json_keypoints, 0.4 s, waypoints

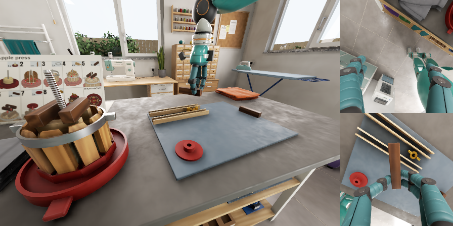R 429 -429 962, 1 -1 -100, 23 -97 1, 14, tips 0 -17 145, 12 15 147, -12 15 147. L 275 391 1181, 0 0 -100, 0 -100 0, 126, tips 0 75 145, 12 -74 147, -12 -74 147. Base. Head -42 26. Camera 176 -62 1071, 67 -61 -44, -67 -74 0
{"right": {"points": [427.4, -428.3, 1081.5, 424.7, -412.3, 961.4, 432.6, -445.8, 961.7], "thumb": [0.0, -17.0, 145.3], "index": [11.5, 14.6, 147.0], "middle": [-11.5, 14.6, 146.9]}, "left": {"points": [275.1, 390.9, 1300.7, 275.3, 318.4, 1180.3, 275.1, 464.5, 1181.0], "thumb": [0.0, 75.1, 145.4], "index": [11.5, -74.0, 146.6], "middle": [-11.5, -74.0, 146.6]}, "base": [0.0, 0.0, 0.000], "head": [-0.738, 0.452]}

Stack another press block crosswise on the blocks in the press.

{"right": {"points": [461.6, -295.9, 1113.7, 456.3, -286.8, 993.8, 468.1, -303.2, 993.7], "thumb": [0.0, -1.3, 138.1], "index": [11.5, 0.8, 141.9], "middle": [-11.5, 0.9, 142.0]}, "left": {"points": [275.2, 391.1, 1300.8, 275.4, 318.6, 1180.5, 275.3, 464.7, 1181.1]}, "base": [0.0, 0.1, 0.000], "head": [-0.737, 0.452]}
